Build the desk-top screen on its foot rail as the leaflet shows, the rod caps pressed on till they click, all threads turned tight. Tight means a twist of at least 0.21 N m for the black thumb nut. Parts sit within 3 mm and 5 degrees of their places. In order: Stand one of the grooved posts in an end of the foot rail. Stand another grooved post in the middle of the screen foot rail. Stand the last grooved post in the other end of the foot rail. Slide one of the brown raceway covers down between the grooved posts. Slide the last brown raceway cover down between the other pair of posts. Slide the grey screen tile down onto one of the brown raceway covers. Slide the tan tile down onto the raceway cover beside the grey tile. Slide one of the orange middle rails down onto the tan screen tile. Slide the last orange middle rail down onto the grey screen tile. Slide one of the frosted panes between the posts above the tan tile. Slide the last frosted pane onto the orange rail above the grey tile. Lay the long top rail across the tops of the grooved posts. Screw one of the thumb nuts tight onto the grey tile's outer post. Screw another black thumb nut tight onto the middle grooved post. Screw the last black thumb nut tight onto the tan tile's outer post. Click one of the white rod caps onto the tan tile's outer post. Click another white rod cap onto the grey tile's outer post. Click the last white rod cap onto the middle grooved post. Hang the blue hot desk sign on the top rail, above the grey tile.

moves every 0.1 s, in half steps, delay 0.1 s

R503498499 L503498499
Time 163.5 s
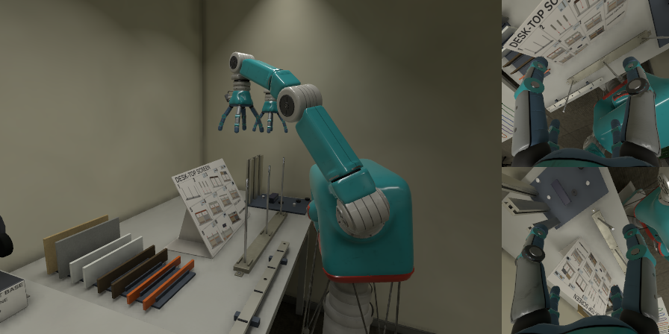C511 R516515558501600500486500401126t500427623i572500623m500572623r428500623e570496592 L486509485500600501514499599126t500573623i573500623m500427623r427500623e527489435

R499502506
R493510517e493514512
R485518529e490522517 L500496500
R480526537e494522518
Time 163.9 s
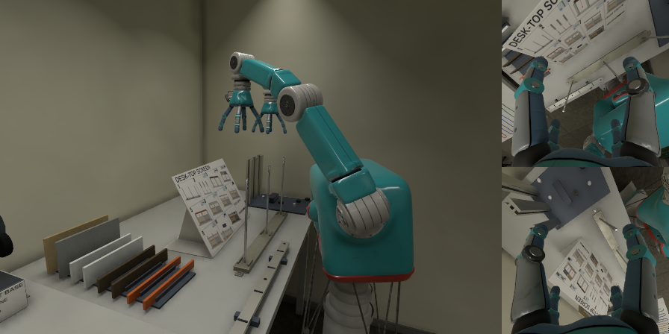C511 R515517561501600500486500401126t500427623i572500623m500572623r428500623e569498593 L486510485500600501514499599126t500573623i573500623m500427623r427500623e527489435

R473536546
R467544560
R462550568 L502498501
R461552570
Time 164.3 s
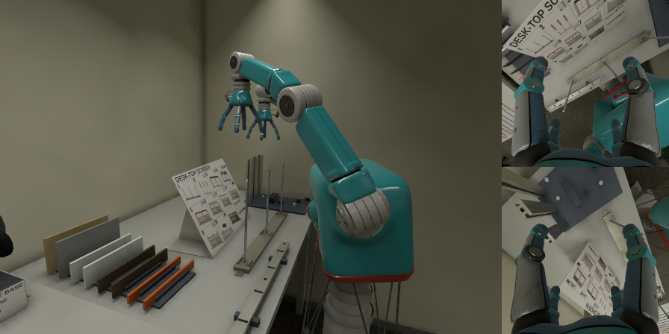C511 R508526572501600500486500401126t500427623i572500623m500572623r428500623e568503597 L486509485500600501514499599126t500573623i573500623m500427623r427500623e527489435

R461552570
R461552570
R462548564
R466542557
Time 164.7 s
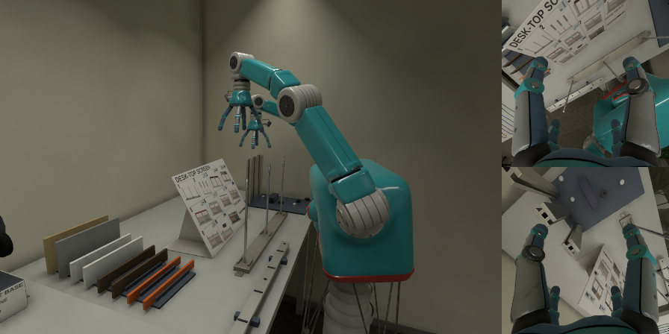C511 R499539588501600499486500401126t500427623i572500623m500572623r428500623e566509601 L486509485500600501514499599126t500573623i573500623m500427623r427500623e527489435

R475532546
R481524535
R490514522e497498498
hold
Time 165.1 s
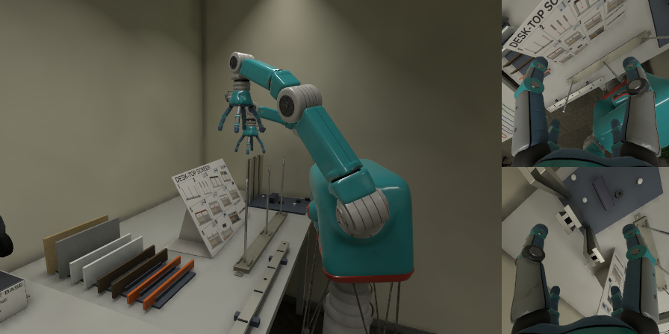C511 R493546597501600500486500401126t500427623i572500623m500572623r428500623e563512602 L486510485500600501514499599126t500573623i573500623m500427623r427500623e527489435

R500498500
R501498498
hold
R503496499
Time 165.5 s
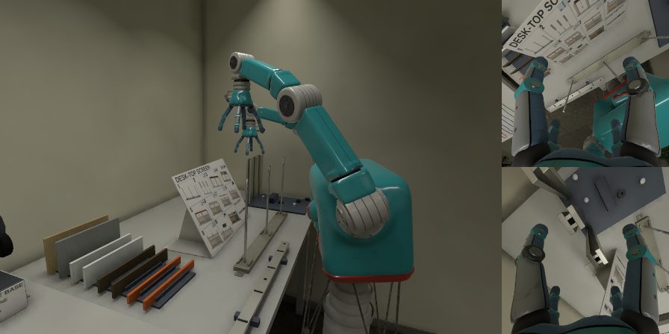C511 R493547598501600500486500401126t500427623i572500623m500572623r428500623e563511601 L486510485500600501514499599126t500573623i573500623m500427623r427500623e527489435

hold
R503494499
R503492499
R503494499
hold
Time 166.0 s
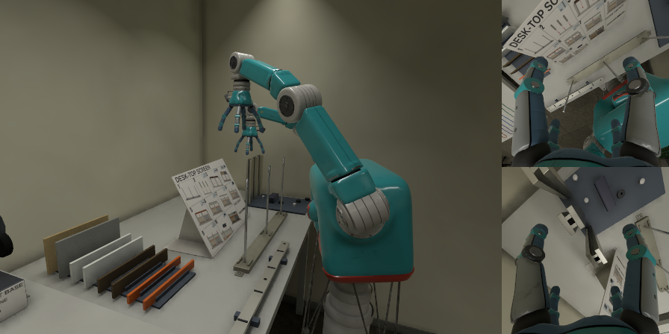C511 R493546598501600500486500401126t500427623i572500623m500572623r428500623e563511601 L486510485500600501514499599126t500573623i573500623m500427623r427500623e527489435

R503498499
hold
R503490499e500502504 L503490499e496494495
R503478499e498498508 L504478500e491486492
R504466500e499486506 L505466499e488478493
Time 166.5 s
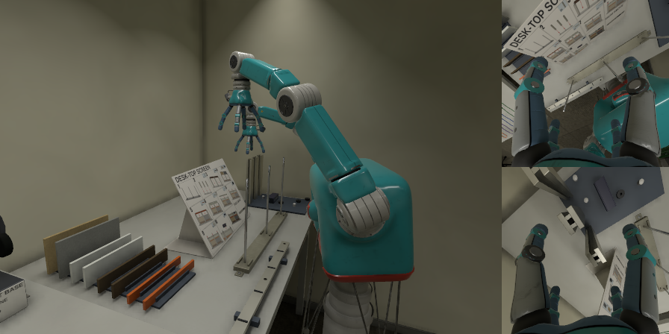C511 R494545597501600500486500401126t500427623i572500623m500572623r428500623e563511602 L486508485500600501514499599126t500573623i573500623m500427623r427500623e527489435

R504456500e498476503 L505456499e489474498
R503448499e495470501 L503446499501500503500e490474508
R500446500e495468501 L502446501e498474515
R501450498e496468500 L502450501e506468513
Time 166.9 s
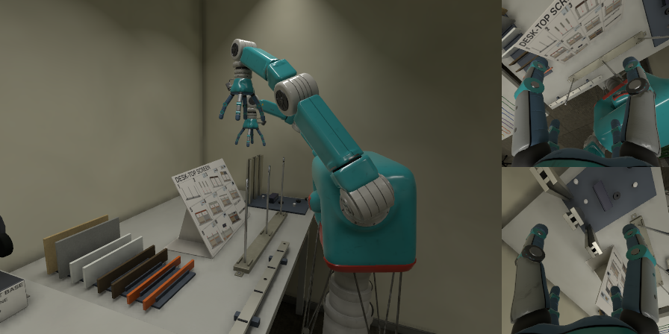C511 R494535598501600500486500401126t500427623i572500623m500572623r428500623e562507603 L487498485499600501514499599126t500573623i573500623m500427623r427500623e525484435

R501454498499500502500e499466502 L502456501e509462508
R503454499e500464500 L501454498e511460509
R502454501e498462499 L500454500e511460509
R502454501e497462498 L502452501e513460510
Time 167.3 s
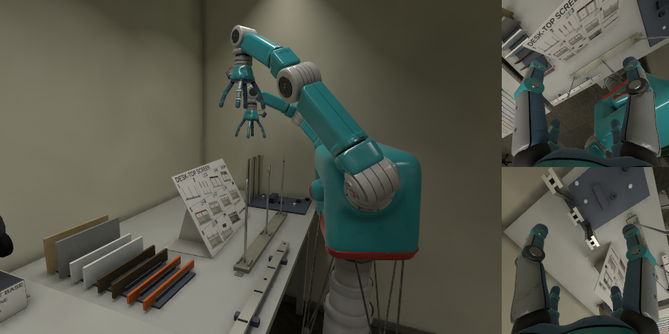C511 R494524597500600499486499401126t500427623i572500623m500572623r428500623e561499603 L487488484498600501514499599126t500573623i573500623m500427623r427500623e526476437

R500456500e497464501 L500456500499500497500e513460510
R501456498e496464500 L500456500e512460512
R501454498e496464500 L500454500e511460509
R501454498e496464500 L503452499500500500500e510458506
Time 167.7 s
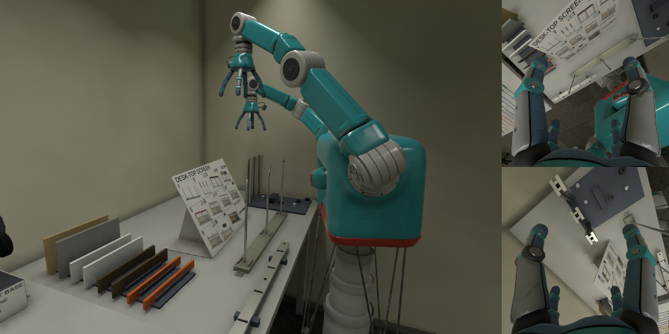C511 R494515597500600499486499401126t500427623i572500623m500572623r428500623e560490603 L487479484499600501514499599126t500573623i573500623m500427623r427500623e529467440

R502456501e496466500 L505448499499500502500e511454502
R502460501501500498500e495468501 L507450500e509454501
R500470500e496474502 L507460500e512452495
R500482500e496488502 L504476500e508472495
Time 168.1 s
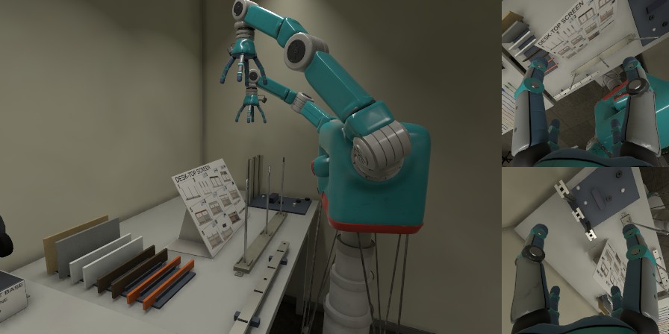C511 R494506597501600500486500401126t500427623i572500623m500572623r428500623e559483603 L488469484498600501514499599126t500573623i573500623m500427623r427500623e531457441

Re496502502 Le504492498
hold
hold
hold
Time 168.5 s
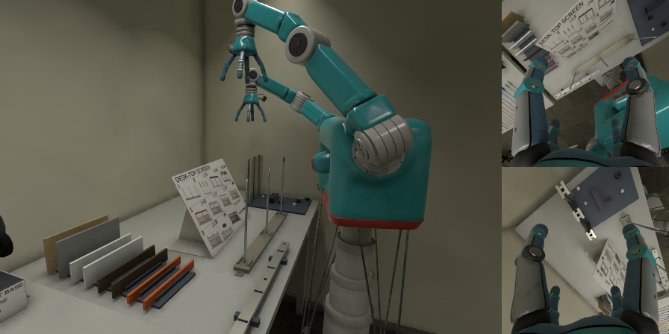C511 R493505598501600500486500401126t500427623i572500623m500572623r428500623e559482603 L488468484498600501514499599126t500573623i573500623m500427623r427500623e531453440

hold
B497500497
B487500485
B474501469
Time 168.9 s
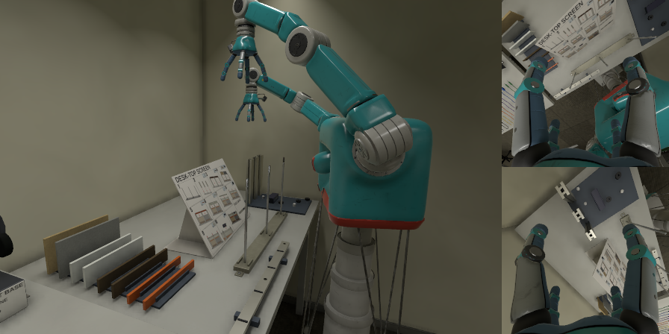C511 R497506599502600500484500401126t500427623i572500623m500572623r428500623e564482603 L489468486499600501516499599126t500573623i573500623m500427623r427500623e534453440

R516492500 L516492500501500503500 B468500461
B472498467
B485497475
hold
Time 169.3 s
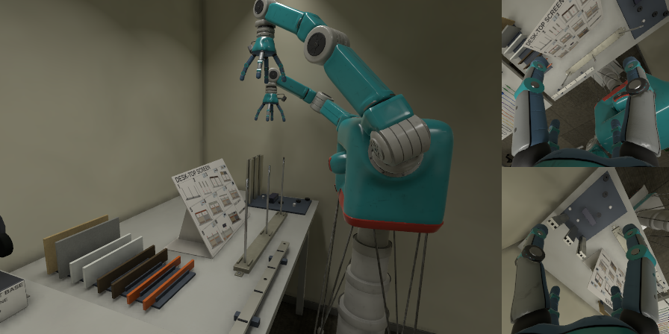C511 R520504602500600500477500403126t500427623i572500623m500572623r428500623e582481602 L505467490497600502523499597126t500573623i573500623m500427623r427500623e542452442

R487502502 L489502503
hold
hold
hold
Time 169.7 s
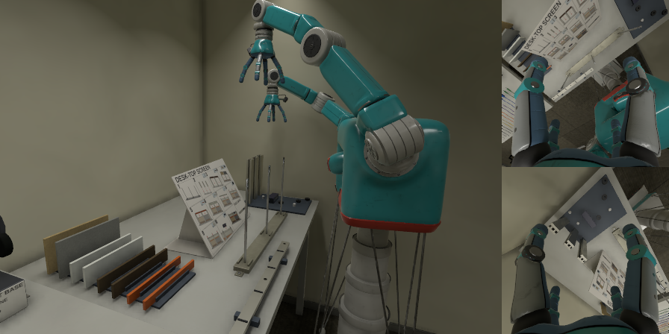C511 R522505604501600500476500403126t500427623i572500623m500572623r428500623e587481603 L504467492498600502524499597126t500573623i573500623m500427623r427500623e543452443

hold
hold
L504496498
hold
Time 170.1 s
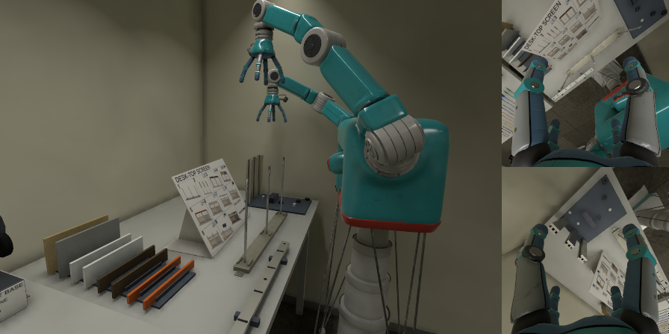C511 R521505604501600500476500403126t500427623i572500623m500572623r428500623e586482603 L503467492498600501524499597126t500573623i573500623m500427623r427500623e543452443

Rt500503500i497500500m500497500r503500500 L501498498t500497500i496500500m500504500r504500500 B500500500
R498504503500494500500t500512500i489500500m500489500r511500500 L488506488t500488500i488500500m500512500r512500500
R498512508500484500500i488500500m500488500r512500500 L477512472t500488500i488500500m500512500r512500500e494478464
R495520513500476500500t500510499i489500499m500489499r511500499e503500499 L464522455t500490500i489500500m500511500r511500500e481474445
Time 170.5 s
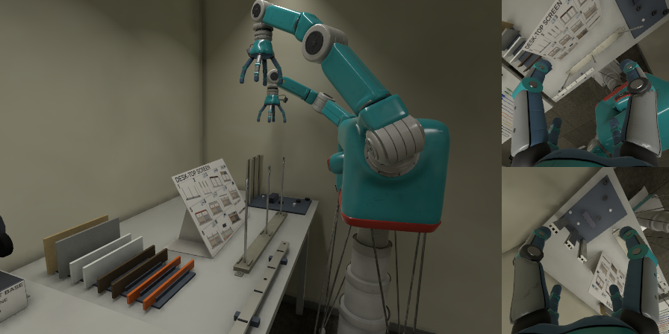C511 R521506605501600500479500402117t500435624i565500624m500565624r435500624e586482603 L502469490498600501524499597117t500565624i565500624m500435624r435500624e543451441

R493524517500470500500t500507499i490500499m500490499r510500499e502500501 L454530445498500499500t500493500i489500500m500511500r511500500e470480433
R492526518500468500500t500506500i489500500m500489500r511500500e501506503 L450534440t500495500i489500500m500511500r511500500e459488432
R491530520500466500500t500505500i488500500m500488500r512500500 L447534441t500495500i489500500m500511500r511500500e455498431
R491530520502466501500t500505500i488500500m500488500r512500500 L446534438501500498500t500494500i489500500m500511500r511500500
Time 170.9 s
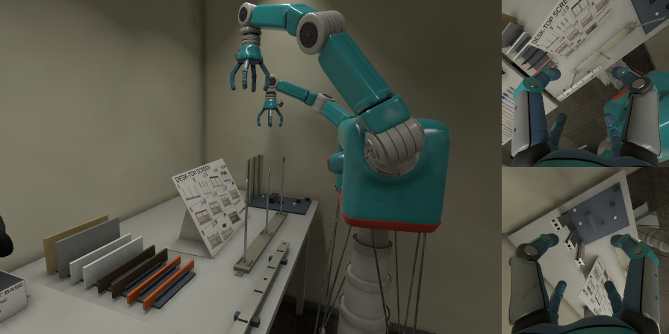C511 R519512608501600500502500400095t500444623i552500623m500552623r448500623e586482603 L491476478499600500524500597094t500556624i552500623m500448623r448500623e537447428

R491530520502466501500t500507500i488500500m500488500r512500500 L447532436t500493500i489500500m500511500r511500500
R492530521499464502500t500508500i488500500m500488500r512500500 L451530441498500499500t500492500i488500500m500512500r512500500
R492530521499464502500t500509500i488500500m500488500r512500500 L456528449t500491500i488500500m500512500r512500500
R492530521500466500500t500509500i495500500m500495500r505500500 L463522460t500491500i495500500m500505500r505500500
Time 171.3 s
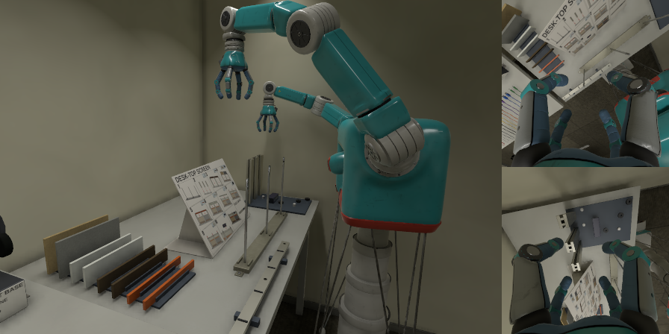C511 R516520613501600500529499404073t500453623i539500623m500539623r461500623e585485604 L479484465500600500524500597073t500547624i539500624m500461624r461500624e529448416

R491528520500466500500t500511500i495500500m500495500r505500500 L473516468t500490500i494500500m500506500r506500500
R491528520502466501500t500512500 L480512474t500491499i498500499m500502499r502500499
R492530521502466501500t500505499i489500497m500489497r511500497 L487508483i487500497m500513497r513500497
R492530521500466500500t500502500i499500500m500499500r501500500 L494502490t500497500i498500500m500502500r502500500
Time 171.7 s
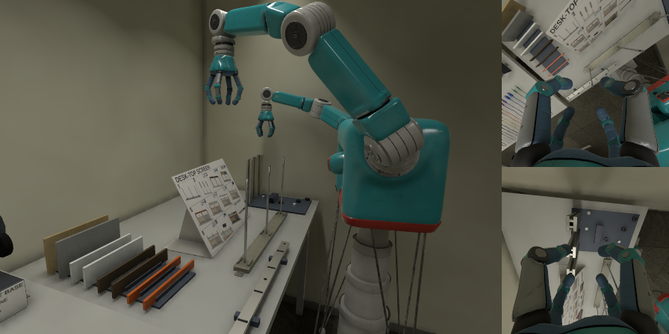C511 R514528618501600500555500417051t500466623i531500623m500531623r469500623e583489604 L473488458500600500524500597053t500535623i531500623m500469623r469500623e525450410

R491530520500466500500t500505499i493500498m500493498r507500498 Lt500495499i493500498m500507498r507500498
R491530520500466500500t500515496i484500494m500484494r516500494 Lt500484496i483500494m500517494r517500494
R491528520499466502500t500502501i503500501m500503501r497500501 Lt500498500i503500501m500497501r497500501
R491528520501466503500 Li508500502m500492502r492500502
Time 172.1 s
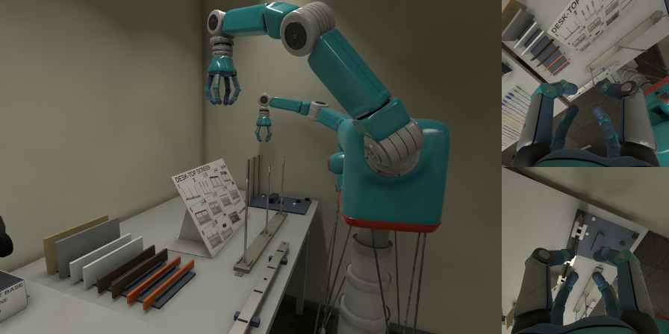C511 R512534622501600500573499432033t500475621i521500620m500521620r479500620e581492604 L473488458500600500524500597032t500526621i520500620m500480620r480500620e525450410

R493530519502466501500
R493528519500468500500
R493524517500470500500
R495518513502476501500
